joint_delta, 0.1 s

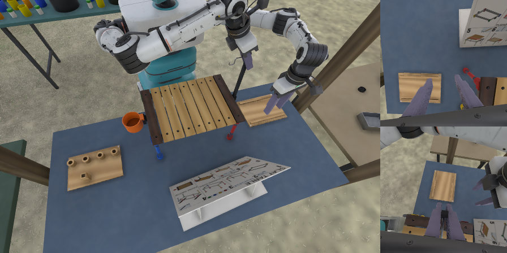R joints 109 -5 -73 76 104 -81 3, 390 205 392, 5 47 -88, 99 -12 0, 11. L joints 99 41 -83 76 93 -103 39, 543 276 264, 0 0 -100, 6 -100 0, 56. Torso joints 387. Base. Camera 795 -232 854, -45 23 -86, 41 91 3

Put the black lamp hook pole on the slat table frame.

R496503497510494509504525 L500500500500500500499500 B500500500
